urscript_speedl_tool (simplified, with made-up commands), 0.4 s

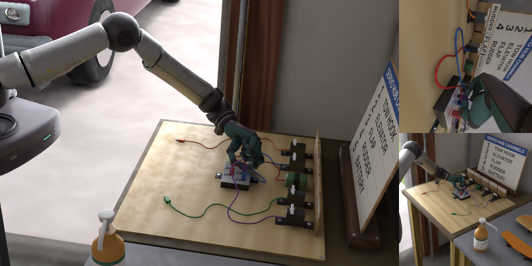R 156 795 1246, -8 51 -86, 99 -2 -11, 0, tips 18 35 106, 18 58 108, 6 37 76, -10 41 57, -22 41 52. Camera 833, 2 48 88, 100 -4 0

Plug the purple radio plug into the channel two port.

speedl(in_tool([0.002, 0.000, 0.002, 0.00, 0.00, 0.00]), a=5)
rq_move(255)
set_thumb([0.000, 0.000, 0.000])
set_index([0.000, 0.000, 0.000])
set_middle([0.000, 0.000, 0.000])
set_ring([0.000, 0.000, 0.000])
set_little([0.000, 0.000, 0.000])
